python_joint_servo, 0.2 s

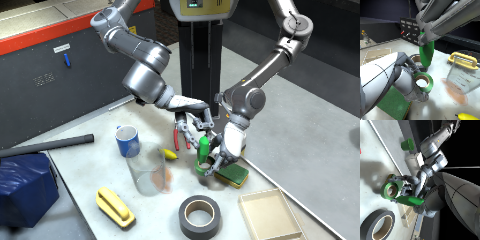R joints 73 35 -52 59 110 -61 -107, 842 -91 204, 59 29 -75, -47 88 -3, 12, tips 15 30 134, 17 68 136, 7 47 76, -11 44 68. L joints 69 22 -78 62 50 -27 87, 827 -76 87, 0 -62 -79, -100 0 0, 41, tips 12 -10 134, 16 -86 135, 7 -48 67, -11 -46 60. Torso joints 713. Camera 1418 -155 796, -75 1 -66, 5 100 -5
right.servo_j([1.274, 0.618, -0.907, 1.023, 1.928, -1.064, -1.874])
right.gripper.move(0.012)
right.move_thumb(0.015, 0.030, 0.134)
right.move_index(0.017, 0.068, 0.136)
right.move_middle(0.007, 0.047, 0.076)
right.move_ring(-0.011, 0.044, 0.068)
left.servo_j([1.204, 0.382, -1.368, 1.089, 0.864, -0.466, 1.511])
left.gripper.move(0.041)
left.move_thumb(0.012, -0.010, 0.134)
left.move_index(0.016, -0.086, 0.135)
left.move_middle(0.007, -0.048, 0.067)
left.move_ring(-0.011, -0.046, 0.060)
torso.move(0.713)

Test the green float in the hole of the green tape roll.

right.servo_j([1.240, 0.614, -0.833, 1.016, 2.001, -1.175, -2.057])
right.gripper.move(0.000)
right.move_thumb(0.015, 0.040, 0.132)
right.move_index(0.018, 0.059, 0.134)
right.move_middle(0.007, 0.047, 0.073)
right.move_ring(-0.011, 0.045, 0.066)
left.servo_j([1.203, 0.383, -1.367, 1.090, 0.863, -0.466, 1.511])
left.gripper.move(0.025)
left.move_thumb(0.010, -0.025, 0.132)
left.move_index(0.018, -0.072, 0.133)
left.move_middle(0.007, -0.048, 0.068)
